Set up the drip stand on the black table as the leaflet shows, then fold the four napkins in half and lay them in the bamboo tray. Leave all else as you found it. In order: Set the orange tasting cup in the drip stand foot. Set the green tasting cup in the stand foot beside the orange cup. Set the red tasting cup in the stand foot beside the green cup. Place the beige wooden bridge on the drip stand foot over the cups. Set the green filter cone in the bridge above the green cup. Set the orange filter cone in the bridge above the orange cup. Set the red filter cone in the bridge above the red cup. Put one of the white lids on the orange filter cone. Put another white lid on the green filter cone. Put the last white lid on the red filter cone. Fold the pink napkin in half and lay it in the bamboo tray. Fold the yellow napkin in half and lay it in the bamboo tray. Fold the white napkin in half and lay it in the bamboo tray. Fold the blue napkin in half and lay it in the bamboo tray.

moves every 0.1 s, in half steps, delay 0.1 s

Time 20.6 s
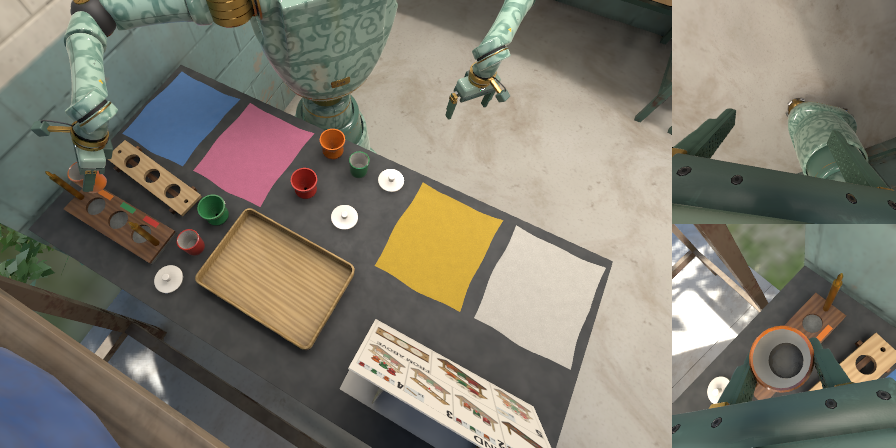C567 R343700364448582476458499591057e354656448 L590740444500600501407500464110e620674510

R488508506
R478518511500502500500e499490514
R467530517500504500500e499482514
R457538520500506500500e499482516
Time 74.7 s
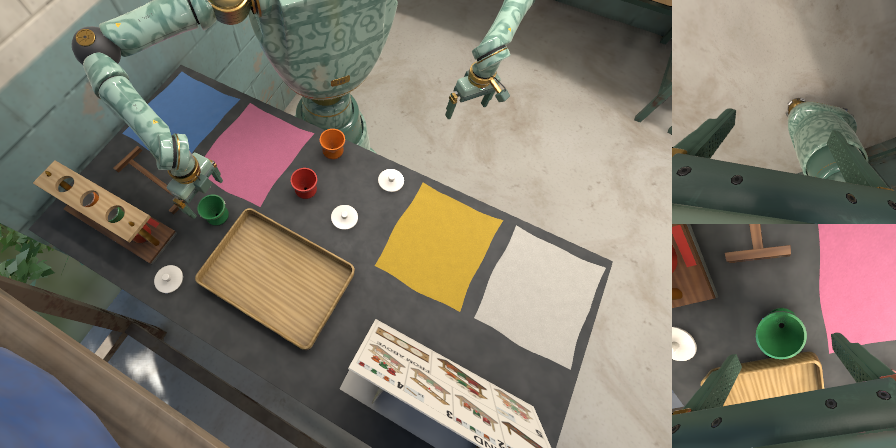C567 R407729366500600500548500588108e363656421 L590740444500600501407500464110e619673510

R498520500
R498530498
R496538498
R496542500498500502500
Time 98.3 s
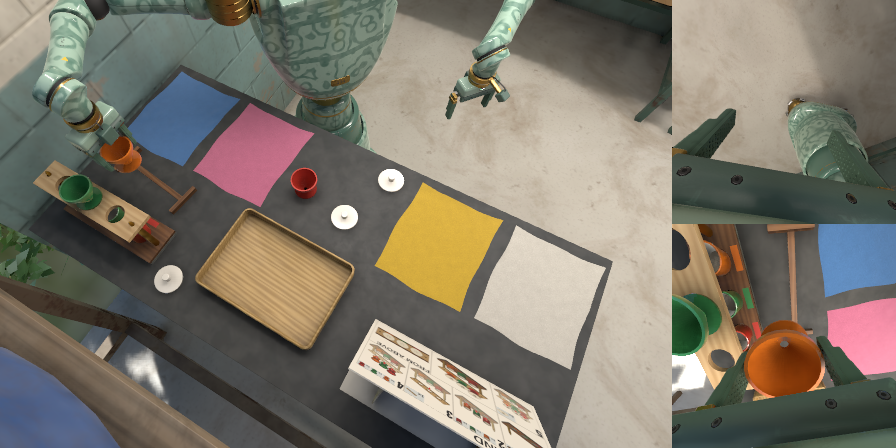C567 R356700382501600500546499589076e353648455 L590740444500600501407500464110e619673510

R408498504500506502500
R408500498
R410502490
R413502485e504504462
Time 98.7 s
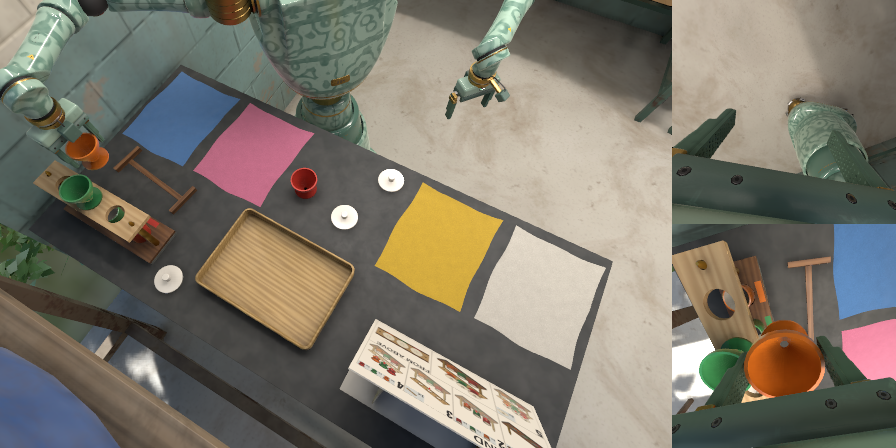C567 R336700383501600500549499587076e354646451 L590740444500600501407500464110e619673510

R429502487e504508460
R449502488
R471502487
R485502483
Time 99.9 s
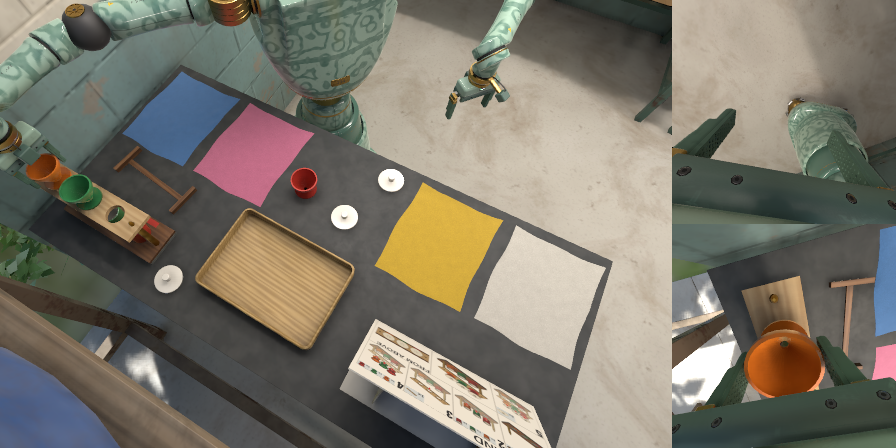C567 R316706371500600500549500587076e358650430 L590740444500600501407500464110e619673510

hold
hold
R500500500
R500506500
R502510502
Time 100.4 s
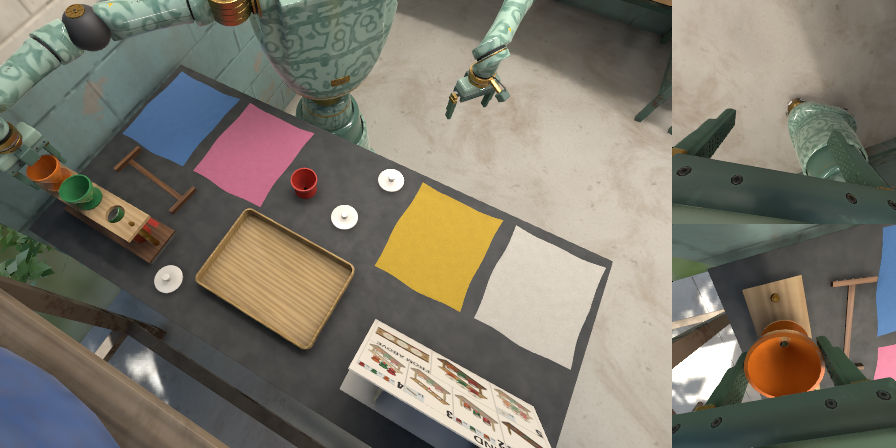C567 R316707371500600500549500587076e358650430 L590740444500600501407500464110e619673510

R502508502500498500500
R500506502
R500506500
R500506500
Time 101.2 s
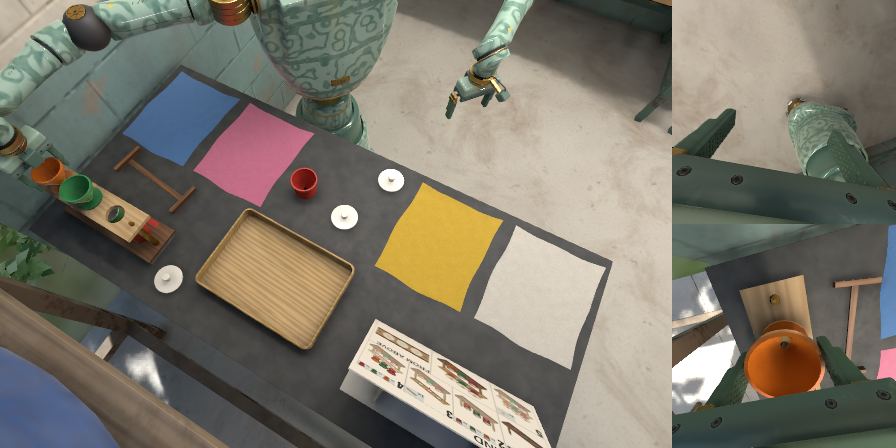C567 R316709372500600500548500588076e358651431 L590740445500600501407500464110e619673510

hold
hold
R500498502
hold
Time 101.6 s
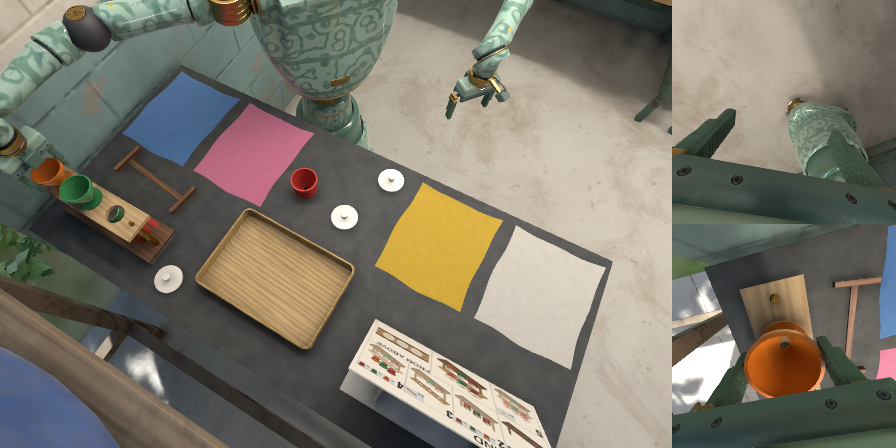C567 R316709372500600500548500588076e358651430 L590740444500600501407500464110e619673510

hold
R500498502
R498498504502502500500
R498502504
R500504502
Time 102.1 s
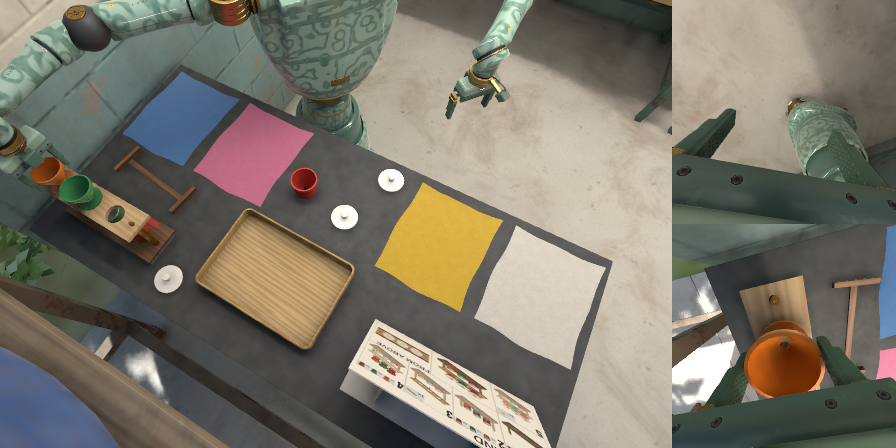C567 R316710372500600501549499587076e358651430 L590740444500600501407500464110e619673510

R500504500
R500504500
R500506500
R500508502
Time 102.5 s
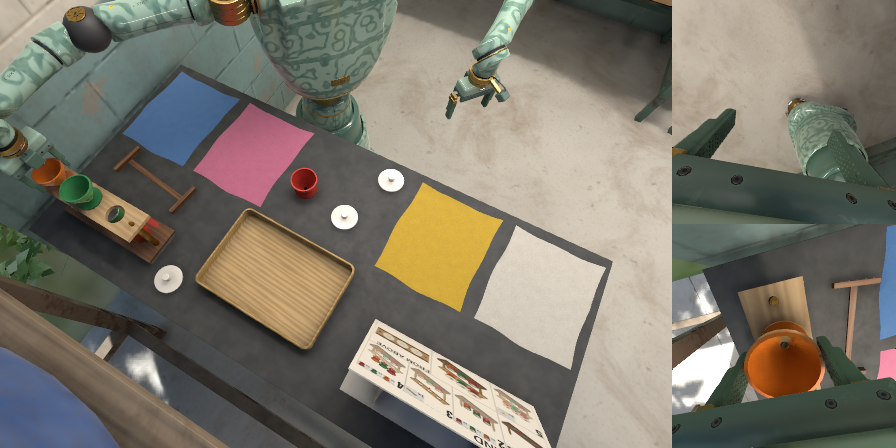C567 R316711372500600501549499587076e358651430 L590740444500600501407500464110e619673510

R500508502
R500506500
R500506500
R500500500
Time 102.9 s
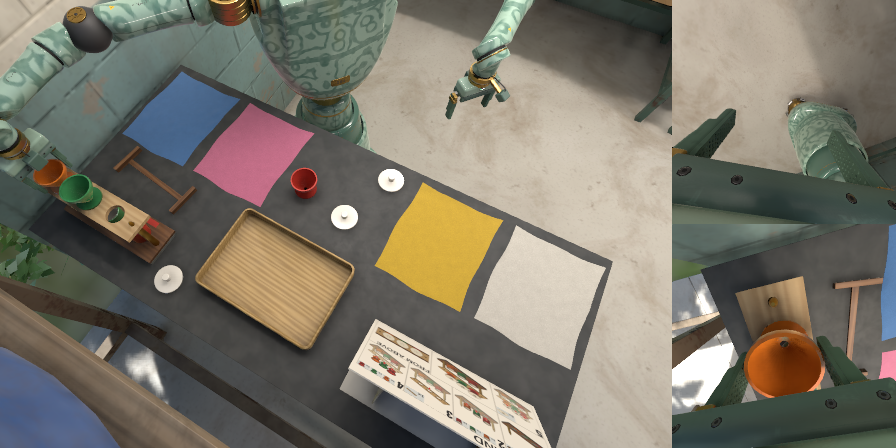C567 R316712372500600501549499587076e358651430 L590740445500600501407500464110e619673510

R500500500500500500500
hold
hold
hold
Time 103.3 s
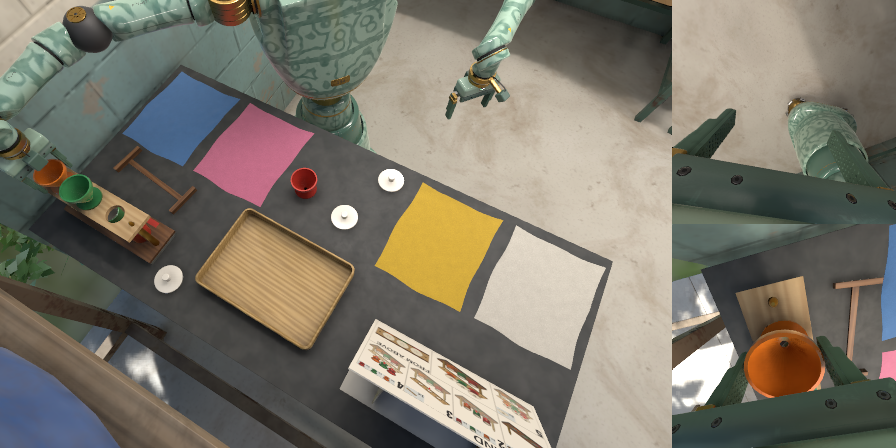C567 R316712372500600501549499587076e358651430 L590740444500600501407500464110e619673510

hold
R500500500500500500523
hold
hold
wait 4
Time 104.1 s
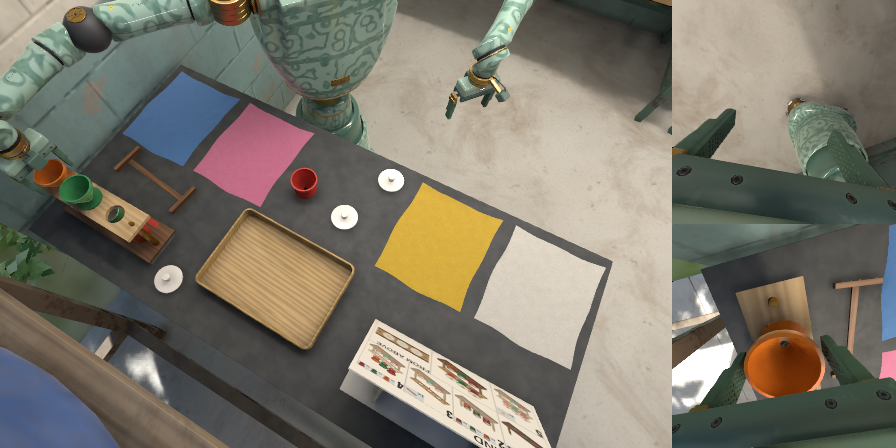C567 R316712372500600501549499587099e358651430 L590740444500600501407500464110e619673510

hold
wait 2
R500492502
R500484502498500500500
R500474502
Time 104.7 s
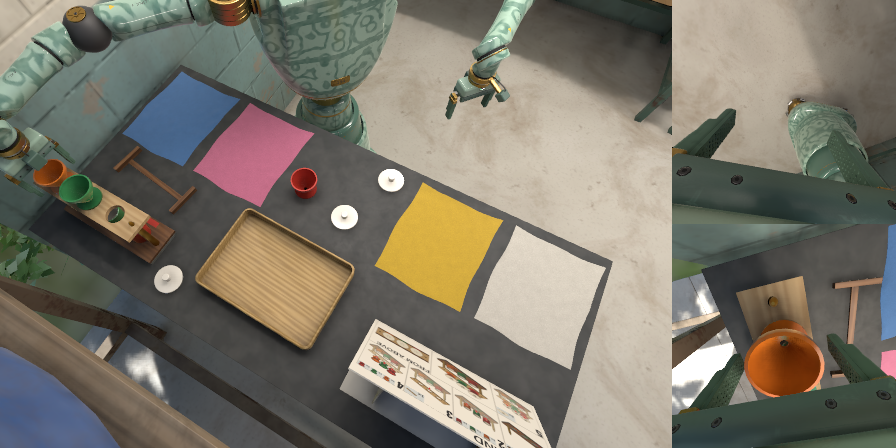C567 R316710372500600500549500587099e358651431 L590740444500600501407500464110e619673510

R500466500
R500458500
R500456500
R500472502
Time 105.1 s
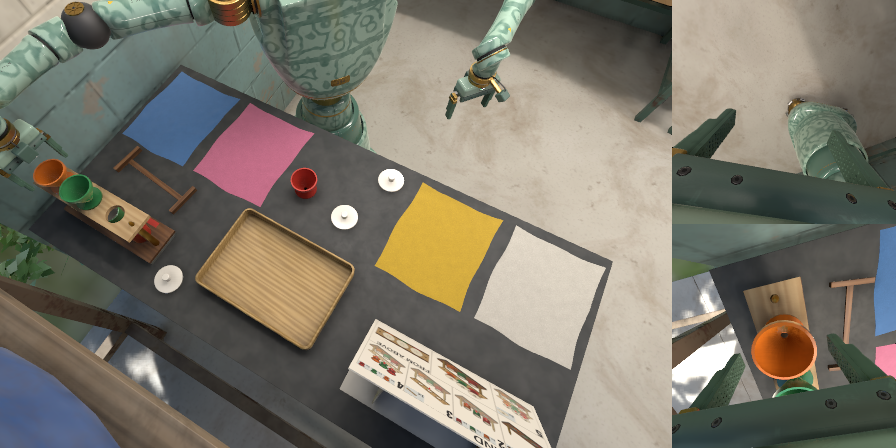C567 R316702372500600499549500587099e358649431 L590740444500600501407500464110e619673510

hold
R500500500
hold
R504498500
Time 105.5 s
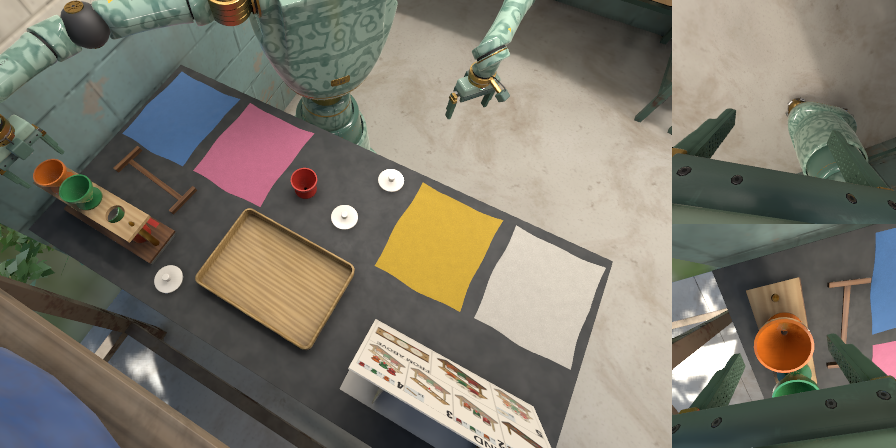C567 R316701372500600500549500587099e358649431 L590740444500600501407500464110e619673510

R520492503
R538484504
R564480507
R586480509500500500500
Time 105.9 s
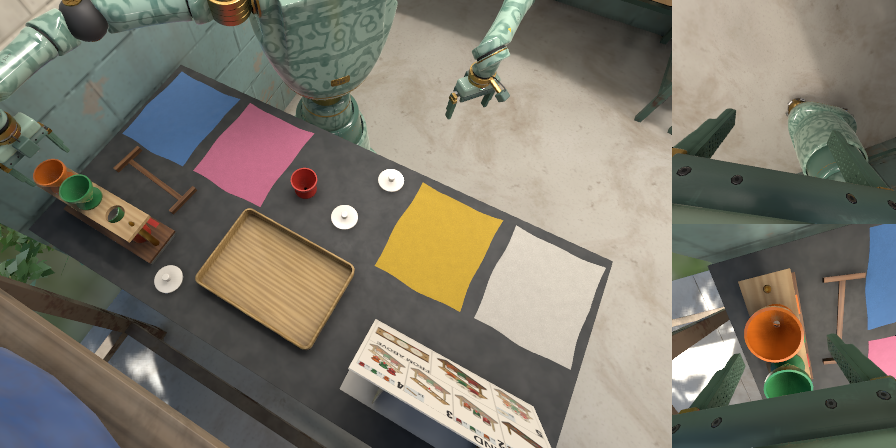C567 R324698373500600500549501587099e356647438 L590740444500600501407500464110e619673510

R594488508500498500500e490498544
R596496506500494498500e493506530
R596504502500494498500
R596508502502494498500
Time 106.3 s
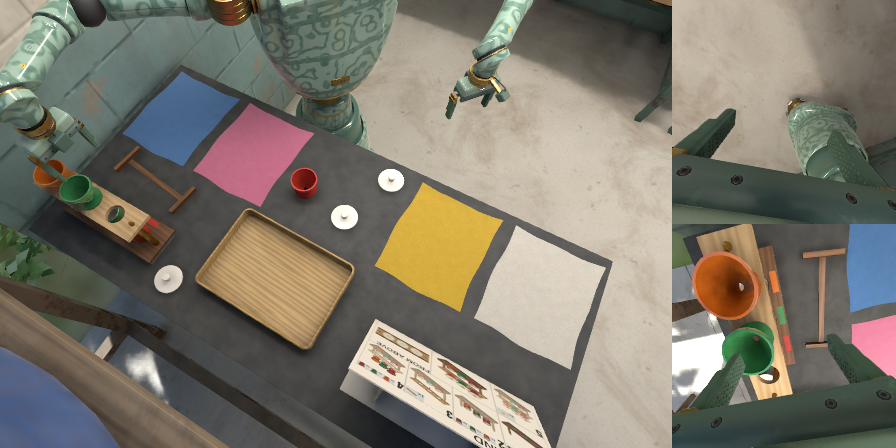C567 R348697374499600500546501589099e354647446 L590740444500600501407500464110e619674510

R598508500502494498500
R598508500500494498500
R598510500500494498500e501514486
R596512500
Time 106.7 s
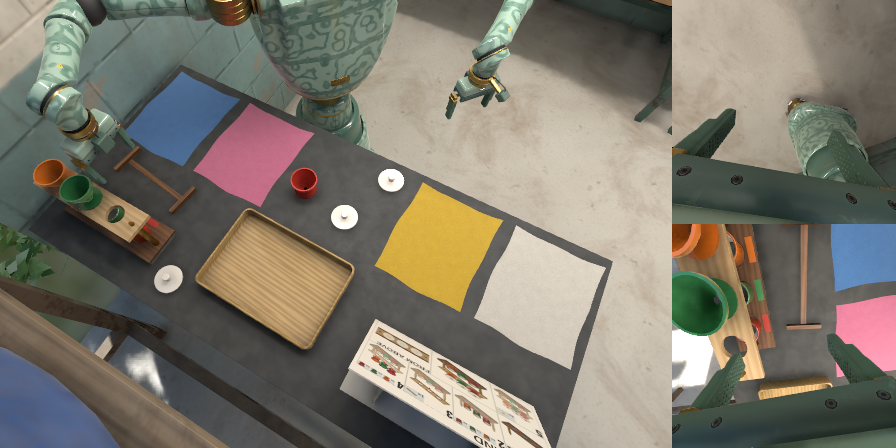C567 R367699374499600500542500591099e354648445 L590740444500600501407500464110e619673510

R596514498500494498500
R596514500
R598514504502494500500
R594516504502494500500
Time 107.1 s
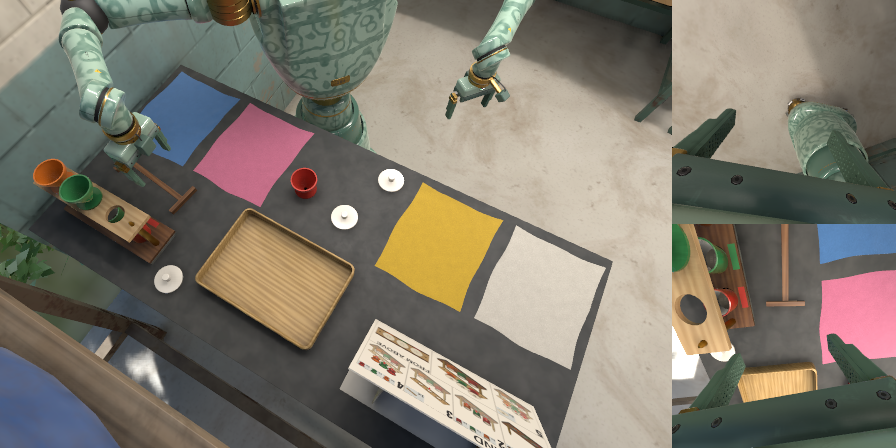C567 R388702374499600500539500592099e356649438 L590740444500600501407500464110e619673510

R594516506500494498500
R594514508500494498500
R596514510500494498500
R594516510500494498500
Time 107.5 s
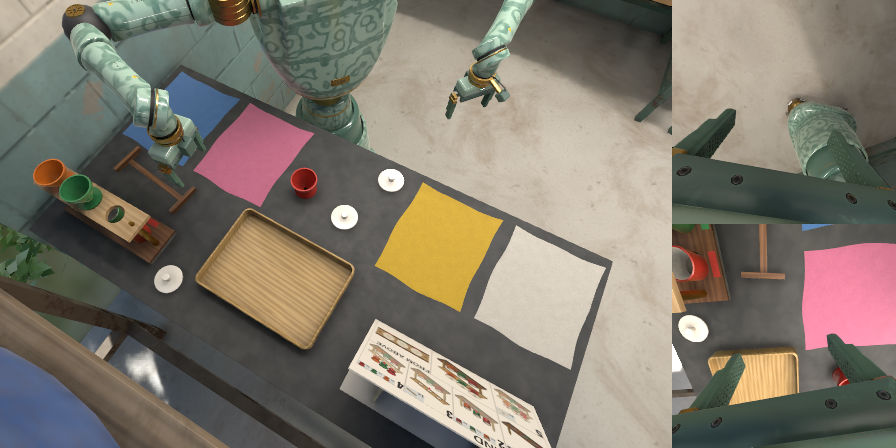C567 R410706376499600500534500594099e359651427 L590740444500600501407500464110e619673510

R593518512
R593518512500496500500
R593518512500494500500
R593522514500494498500e549514434
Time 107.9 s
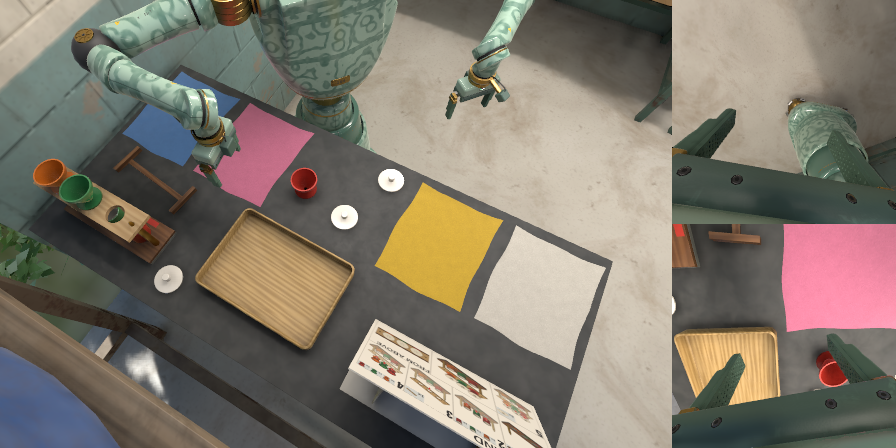C567 R433711379499600500530500595099e368655413 L590740444500600501407500464110e619673510

R591524514500494498500e553512436
R589526516500494498500e556516440
R587530517500494498500
R587534519500494500504
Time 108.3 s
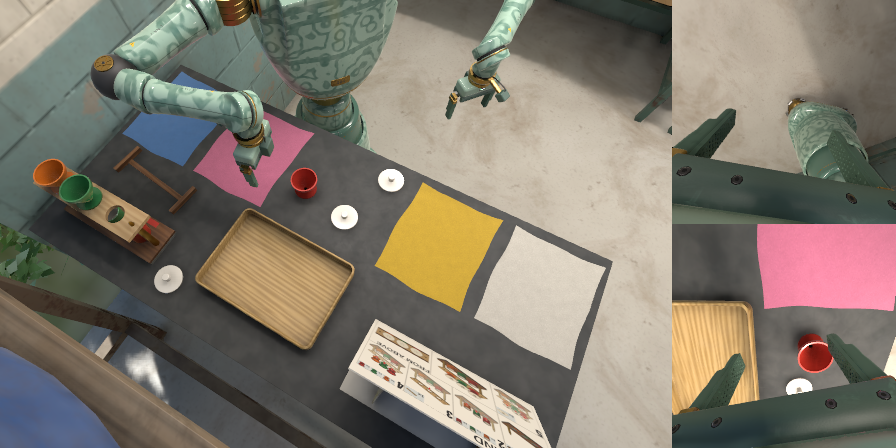C567 R451716381500600500527500596099e381659399 L590740444500600501407500464110e619673510

R583542519500496500500
R575550517500496498503
R557546514
R536536511
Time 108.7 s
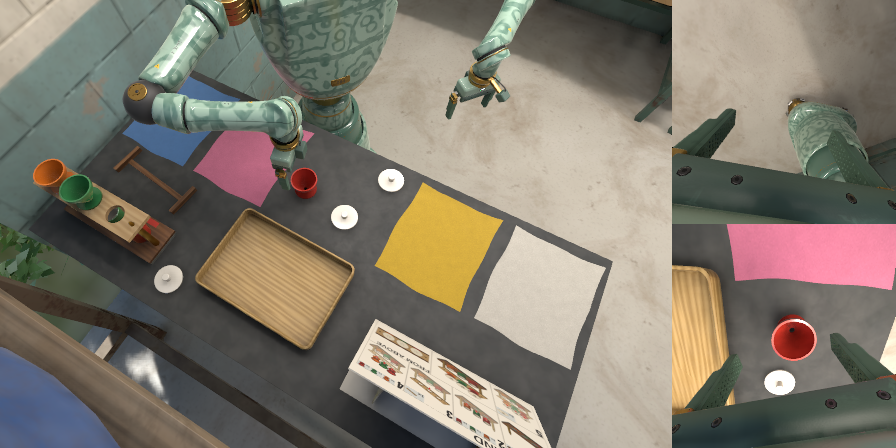C567 R467726385500600500524500597106e395666390 L590740444500600501407500464110e619673510

R516518507500498500500
R504504502
hold
hold
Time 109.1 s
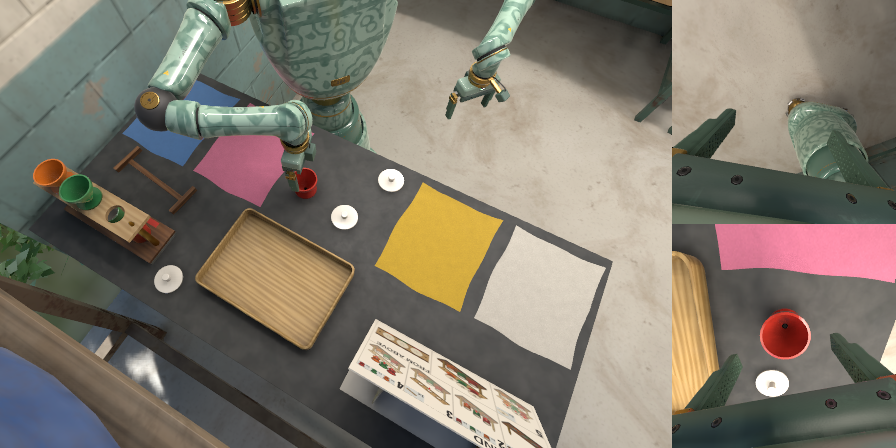C567 R469729386499600501523500597106e397667389 L590740444500600501407500464110e619673510

hold
hold
R500508502
R500520502498500500497
R500530504
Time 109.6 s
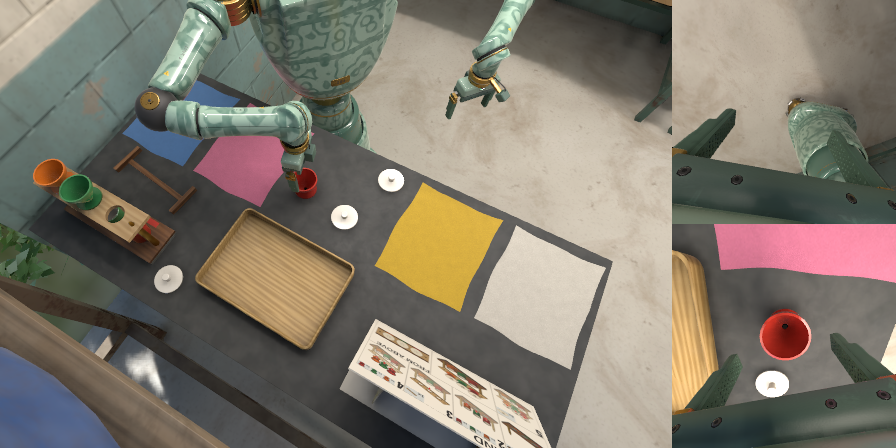C567 R469731386500600500523500597103e398668389 L590740444500600501407500464110e619673510

R500538504500502498500
R500542502
R500544502
R500542502
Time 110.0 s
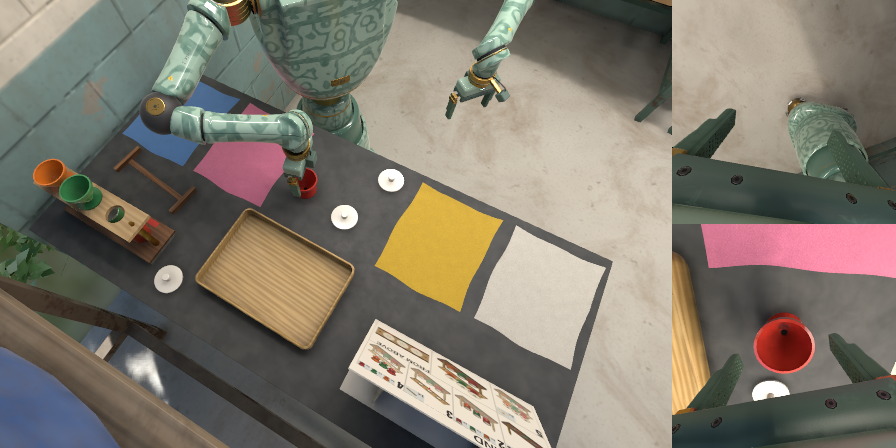C567 R470740386500600500524500597103e398673390 L590740444500600501407500464110e619673510

R500540500
R500532500
R500524502
hold
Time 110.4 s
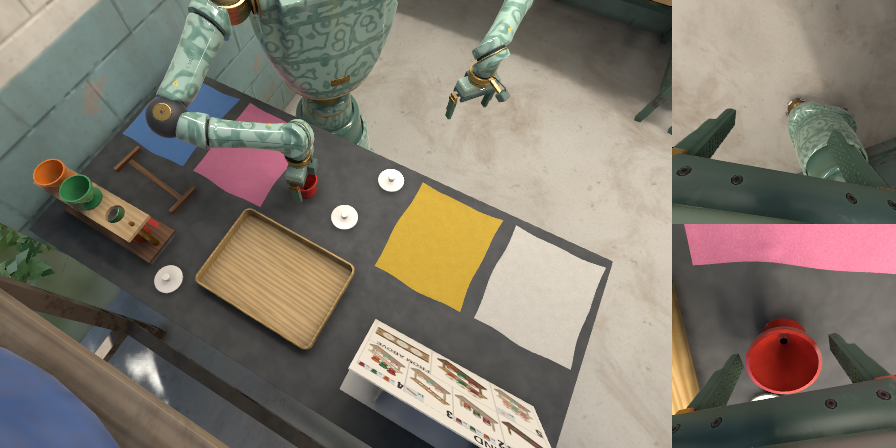C567 R470748386500600500524500597103e399677391 L590740444500600501407500464110e619673510

hold
hold
R498500500
R498500500500500500497
R500500500500500500497
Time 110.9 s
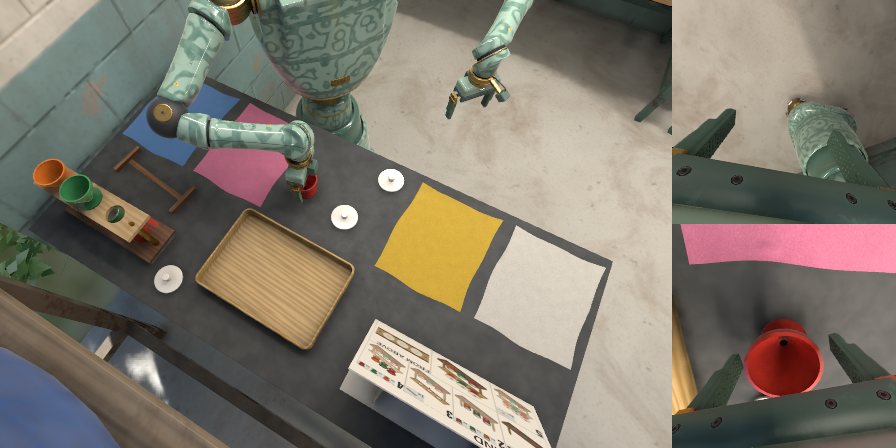C567 R470748386500600500524500597101e399677391 L590740444500600501407500464110e619673510

R500500502500500500497
hold
R500498500500500500497
R500498500
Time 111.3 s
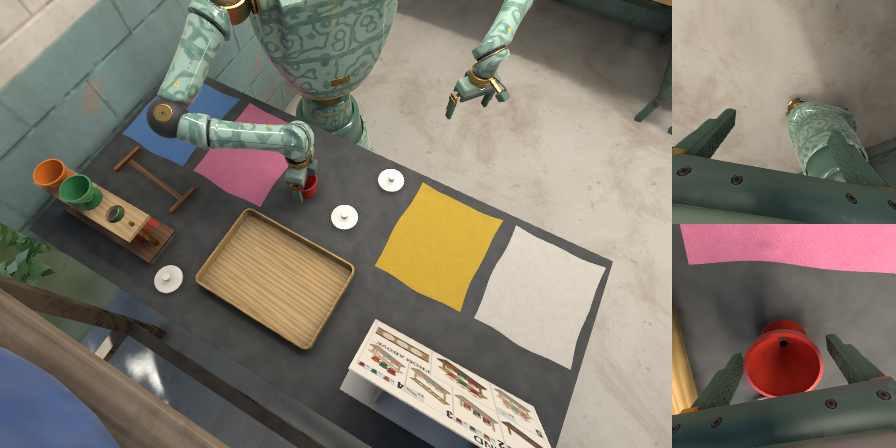C567 R470748387500600500524500597094e399677391 L590740444500600501407500464110e619673510

R500498500500500500497
hold
R500500500500500500497
hold
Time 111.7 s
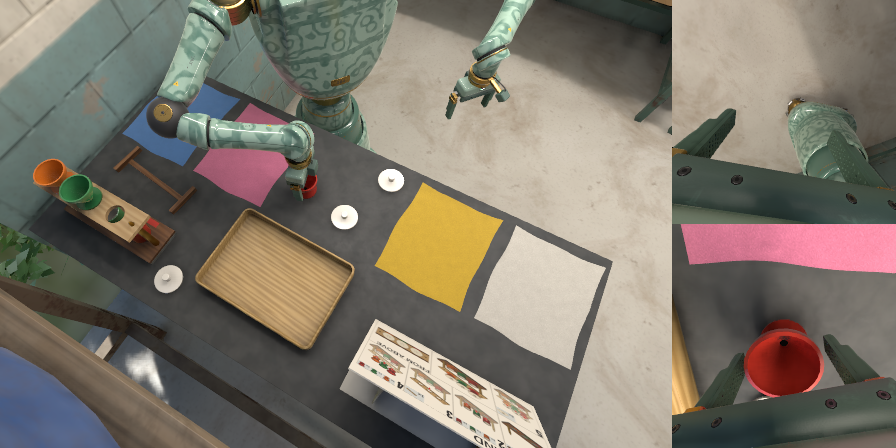C567 R470748386500600500524500597088e399677391 L590740444500600501407500464110e619673510

R498500502500500500497
hold
R500498500500500500497
hold
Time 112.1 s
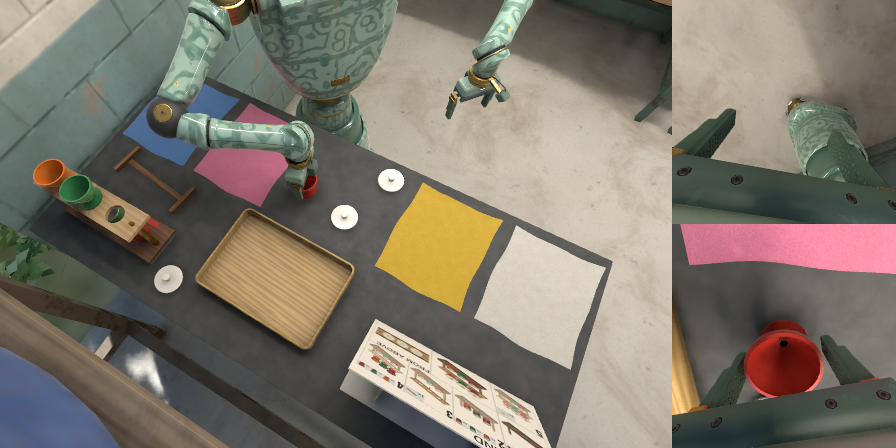C567 R470748387500600500524500597082e399677391 L590740444500600501407500464110e619673510

R500500500500500500497
hold
R500500502500500500497
hold
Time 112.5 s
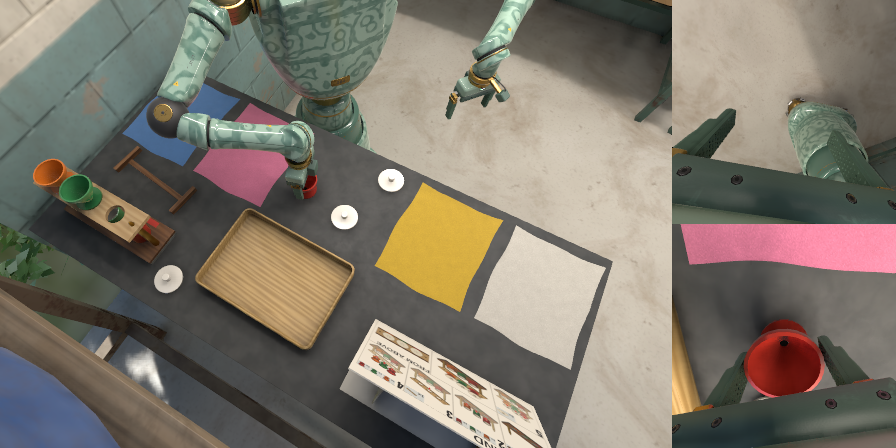C567 R470748386500600500524500597076e399677391 L590740444500600501407500464110e619673510

R500498502500500500497
hold
R500498500500500500497
R500500500500500500497
R500500500500500500497
hold
R498498500500500500497
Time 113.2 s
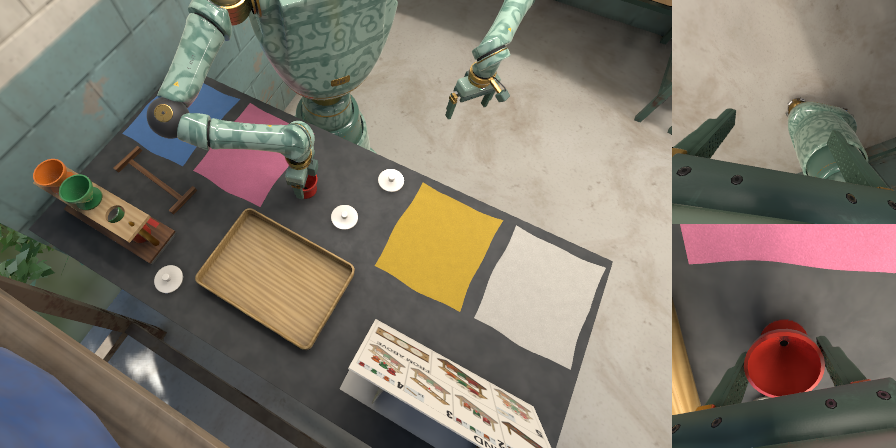C567 R470748387500600500524500597075e399677391 L590740444500600501407500464110e619673510

R498496500500500500497
R500478500498500500497
R500458502498500500497
R500434500500500500497
R496416498500500500497
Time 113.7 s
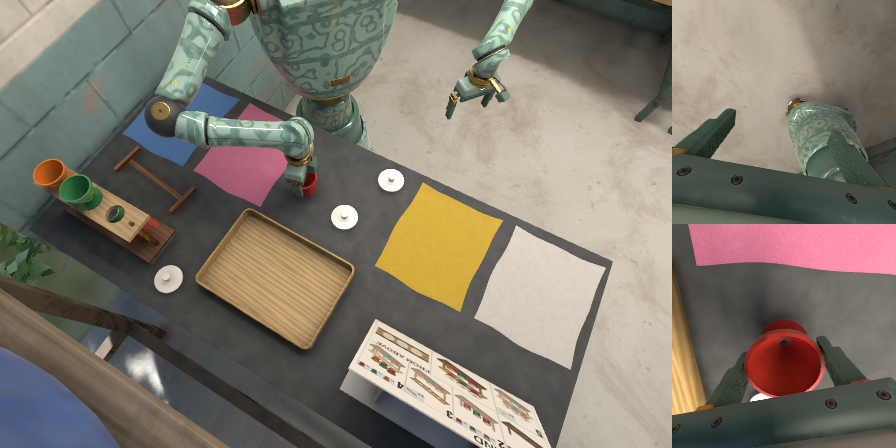C567 R470739386500600499524501597075e398673390 L590740444500600501407500464110e619673510

R478416493500502500497
R455426488502506500500
R437440482502506500500
R425454477500504502500
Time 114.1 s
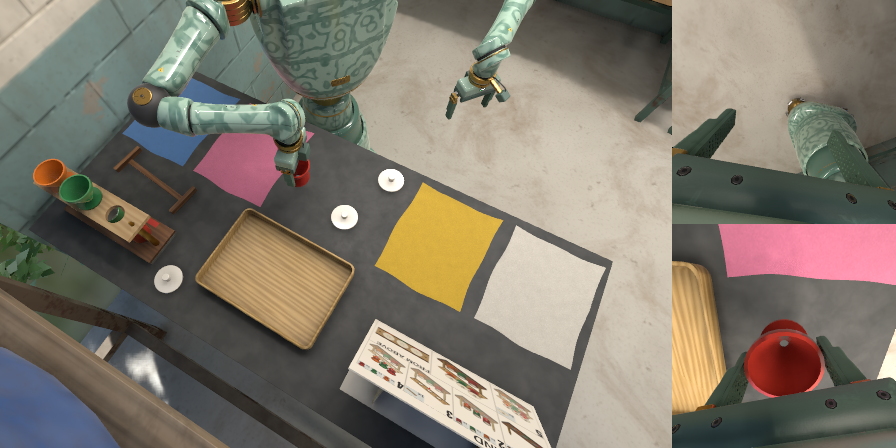C567 R461723384501600500527500596075e389663393 L590740444500600501407500464110e619673510

R419460475500504502500
R417464477500506500500
R417466477500506500500
R417466479500506500500
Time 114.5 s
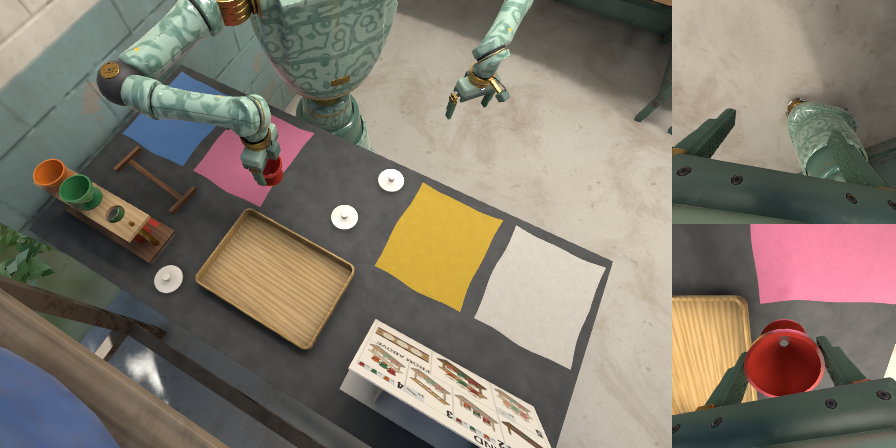C567 R445716379501600500530500595075e374657404 L590740444500600501407500464110e619673510

R417468481500508502500
R415470483500508502500
R413472485500508500500
R413472485498506500500
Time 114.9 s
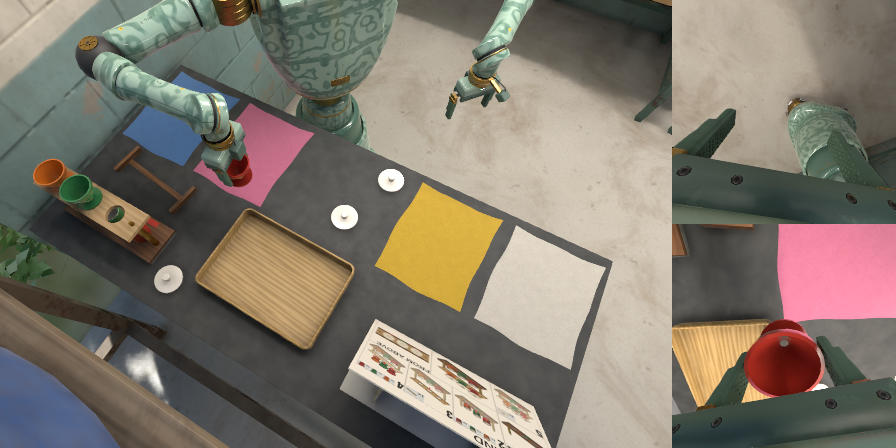C567 R426709375500600500535500594075e364653417 L590740444500600501407500464110e619673510

R413474487498506502500
R411478486500508502500
R411480484500508500500
R411484484500508500500
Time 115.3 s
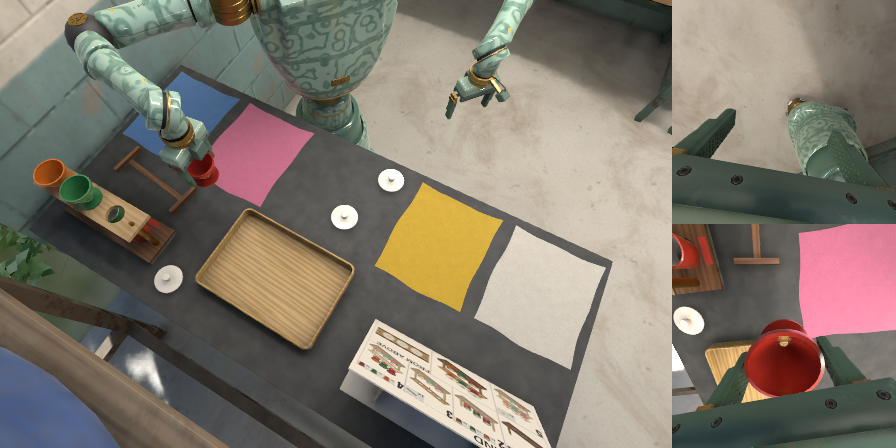C567 R406704372501600500540500591075e359651429 L590740444500600501407500464110e619673510

R411486482500508502500
R411490480500506502500
R411492476500506502500e494502512
R413494473
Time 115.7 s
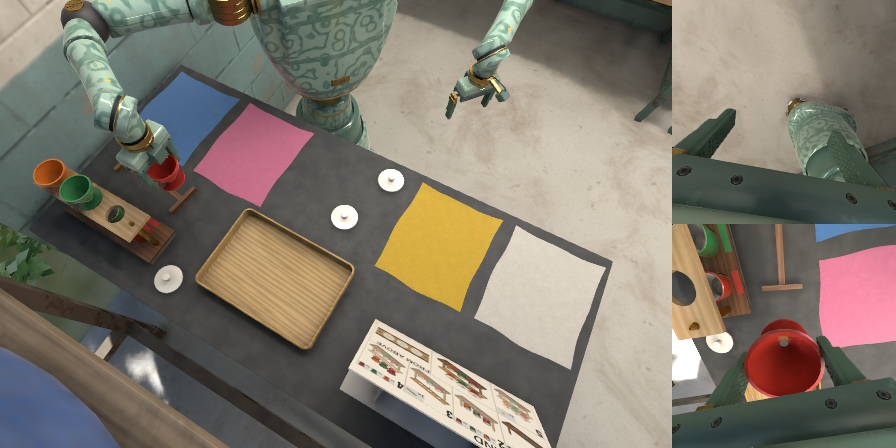C567 R386701368501600500545500589075e357650434 L590740444500600501407500464110e619673510

R415496471498504500500
R417496471498504500500
R433496477500504502500
R453498482
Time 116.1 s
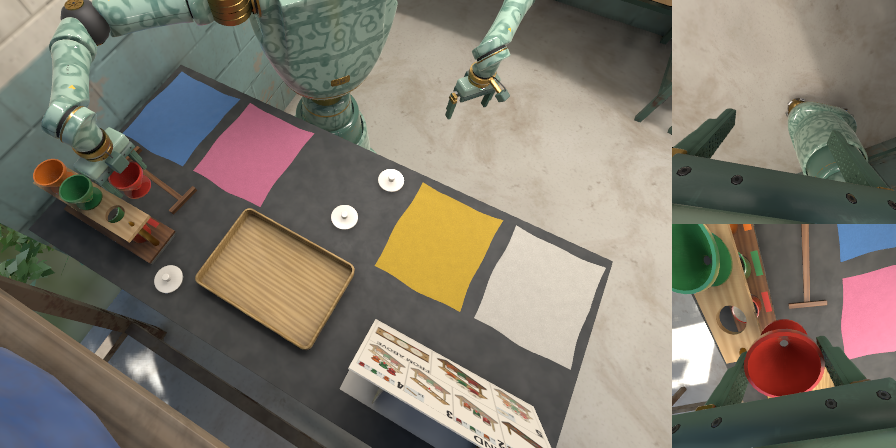C567 R367700362501600500548500588075e357650433 L590740444500600501407500464110e619673510

R476500489
hold
hold
hold
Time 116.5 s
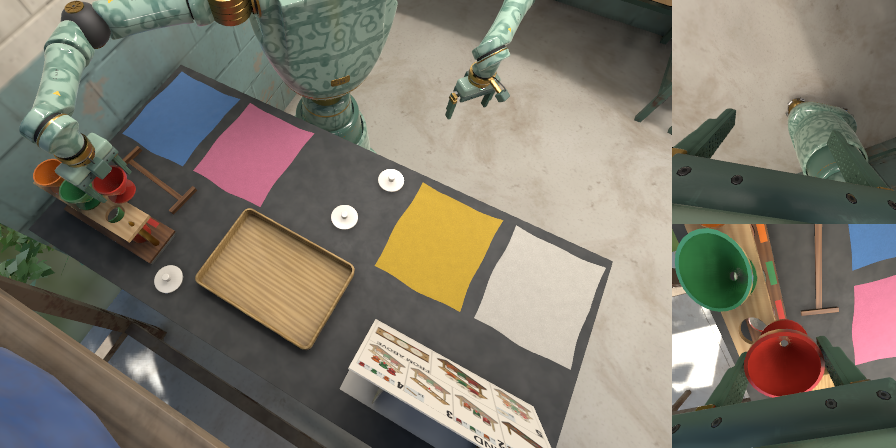C567 R363700360500600500549500587075e358650432 L590740444500600501407500464110e619673510

R496498494
R492500488
R485502481
R481504477
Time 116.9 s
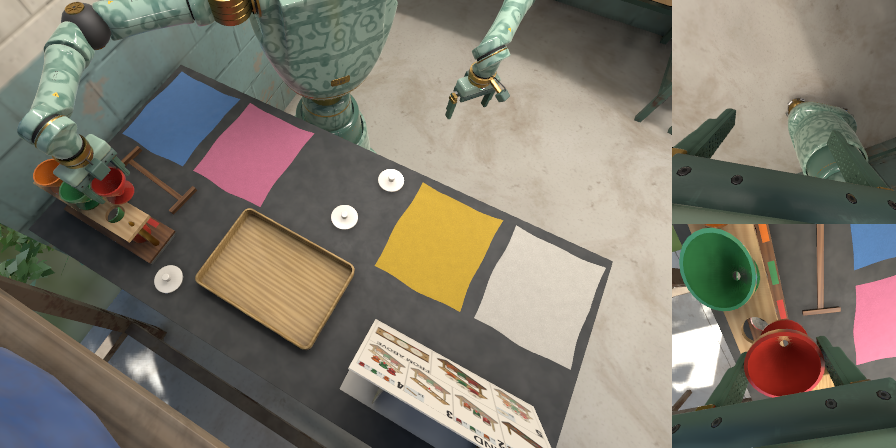C567 R362701358500600500549500587075e359650430 L590740444500600501407500464110e619673510

R479508475
R479510477
R483514479
R483518481
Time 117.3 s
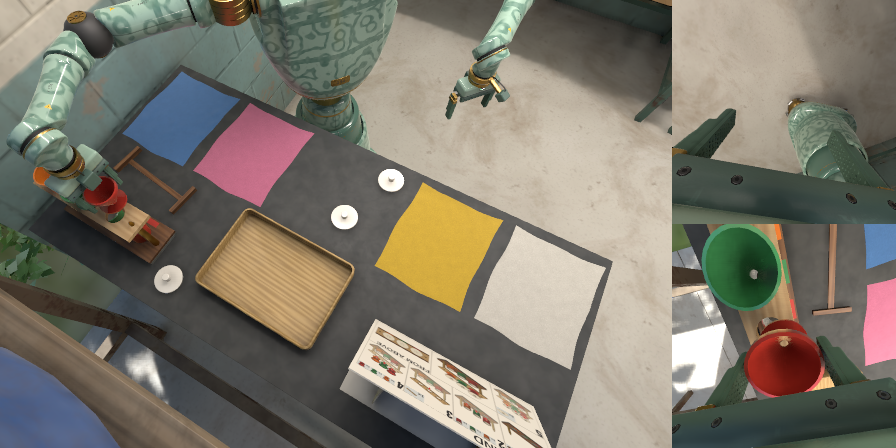C567 R357703352500600500549500587075e361651424 L590740444500600501407500464110e619673510

R489518486
R494514492
R498506498498500500500
hold
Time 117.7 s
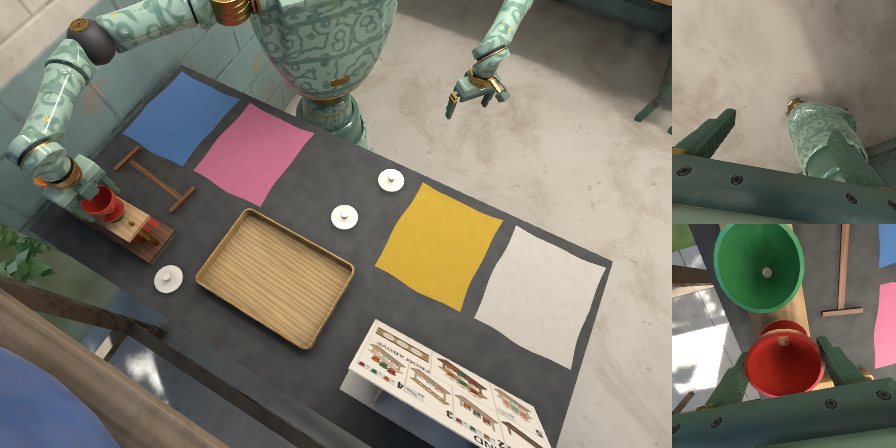C567 R355707350500600500549500587075e362652422 L590740444500600501407500464110e619673510

hold
hold
hold
R500504500
R500508500
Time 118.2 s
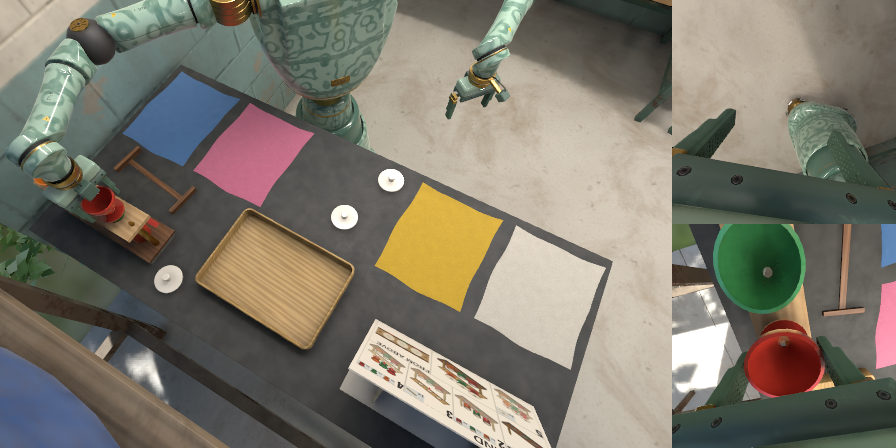C567 R355707350500600499549500587075e362652422 L590740444500600501407500464110e619673510

R500508502
R500508502
R500508500
R500506500
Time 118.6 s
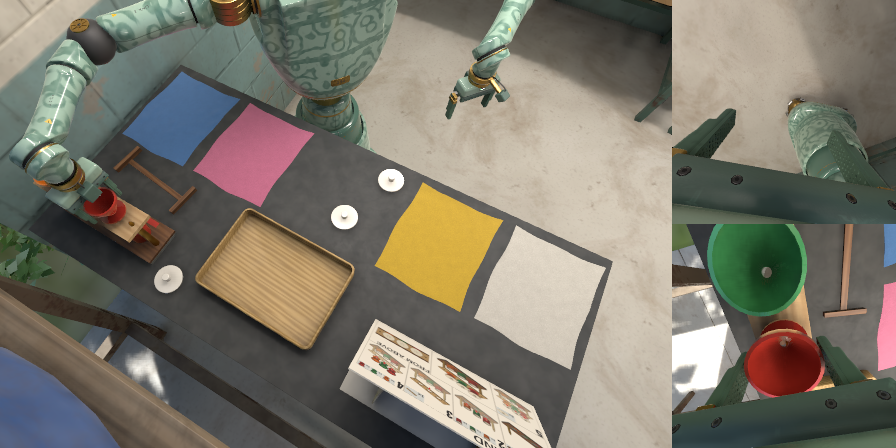C567 R355709350500600499549500587076e362652422 L590740444500600501407500464110e619673510

R500498500
hold
hold
hold
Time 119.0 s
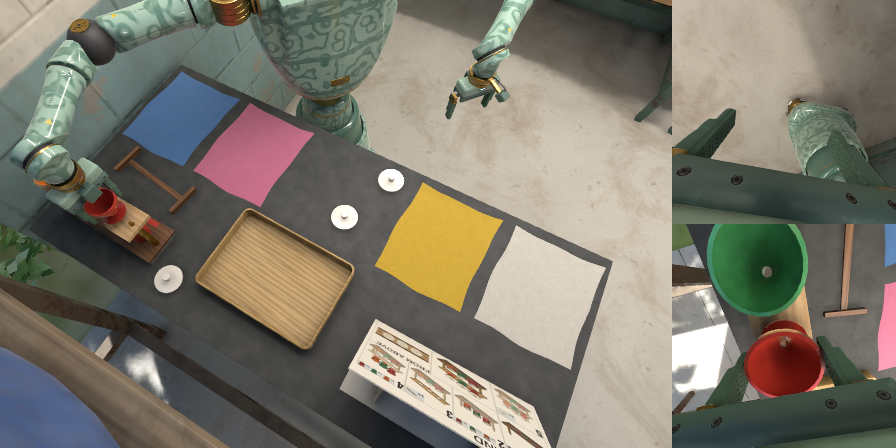C567 R355709350500600499549500587075e362652422 L590740444500600501407500464110e619673510

hold
R500498500500500500497
R500498500500500500497
R498498502500500500497
R496498504500500500497
R498500502500500500497
R500504500500500500497
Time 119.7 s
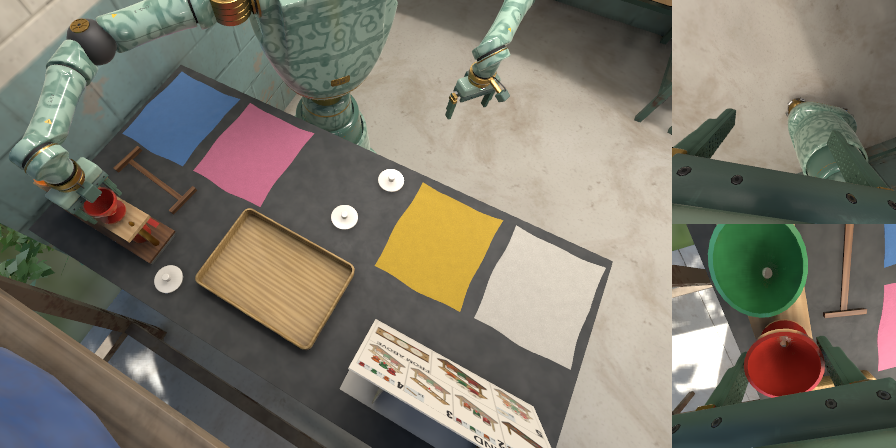C567 R354709350500600500549500587075e362652422 L590740444500600501407500464110e619673510

R500506500500500500497
R500506502500500500497
R500506502500500500497
R500506502500502500497
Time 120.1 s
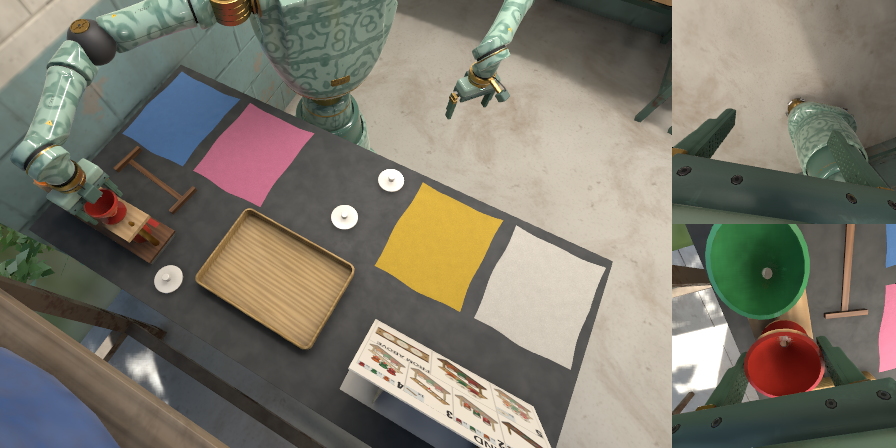C567 R354711350500600500549500587075e362653422 L590740444500600501407500464110e619673510

R500506500500502500497
R500508500
R500506500
R500498500
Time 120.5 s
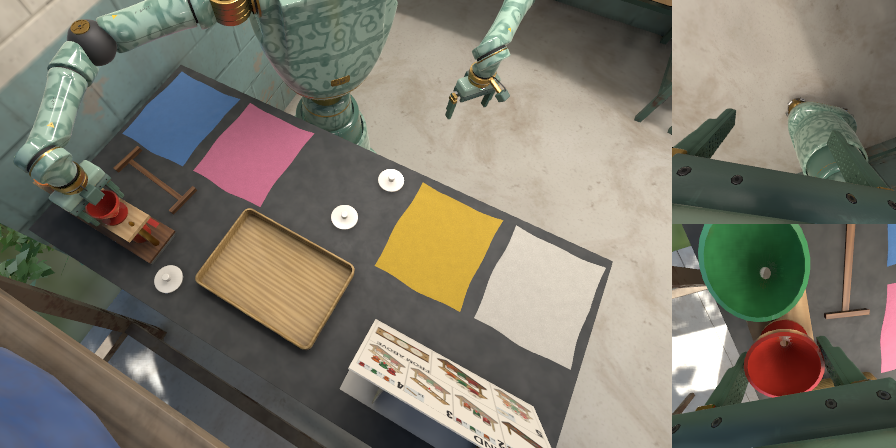C567 R354712350500600499549500587076e362653422 L590740445500600501407500464110e619673510

hold
hold
R500498502
hold
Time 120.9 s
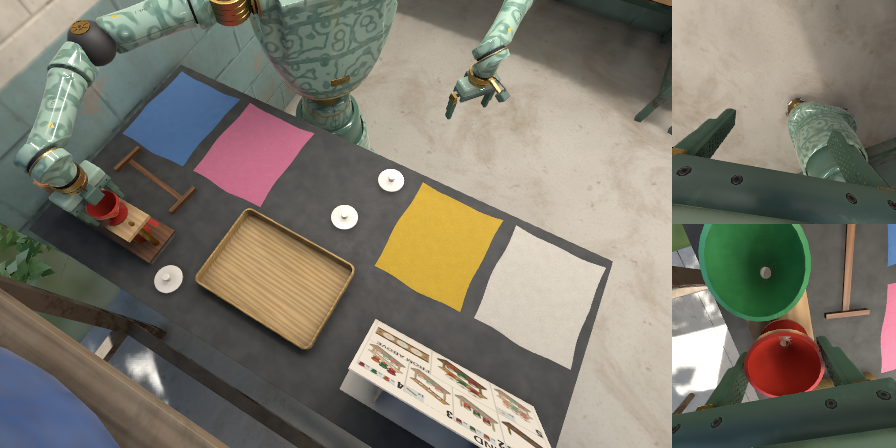C567 R354712350500600500549500587075e362653422 L590740444500600501407500464110e619673510

R498498502500500500497
R498500500500500500523
R500500500
hold
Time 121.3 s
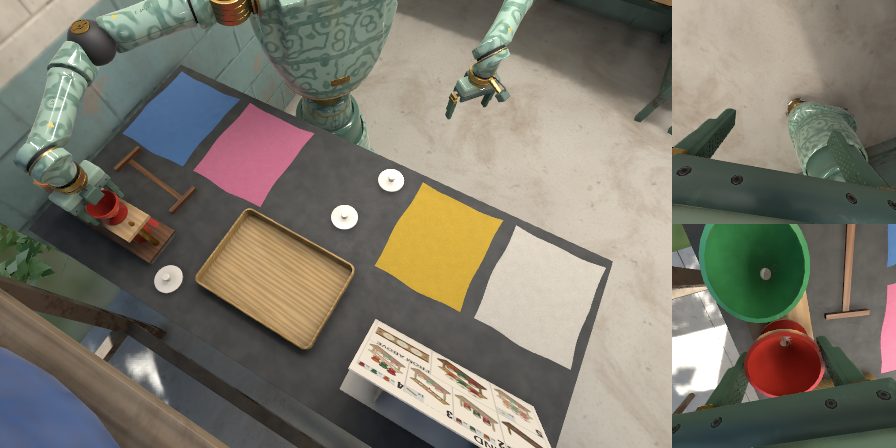C567 R354712350500600500549500587098e362653422 L590740444500600501407500464110e619673510

hold
hold
hold
R500492502
R500484502
